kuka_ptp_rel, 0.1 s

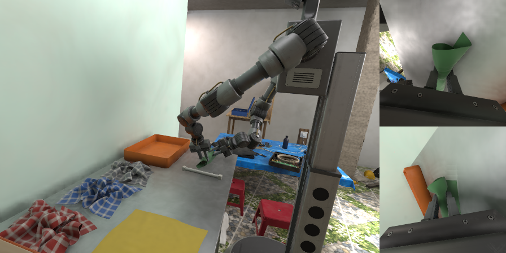R joints 25 17 -108 80 68 -51 -43, 442 -110 25, 83 3 -56, -56 -2 -83, 19. L joints 49 3 -75 45 -70 -10 35, 443 23 24, -28 -33 -90, 95 3 -31, 21. Torso joints 916. Base. Camera 143 1082 452, 35 -91 -21, -92 -38 8

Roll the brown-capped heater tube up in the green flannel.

R: GRIP(17.3)
L: PTP_REL {A1 -0.05, A2 0.05, A3 0.03, A4 0.16, A5 0.00, A6 -0.07, A7 0.08}
L: GRIP(19.0)
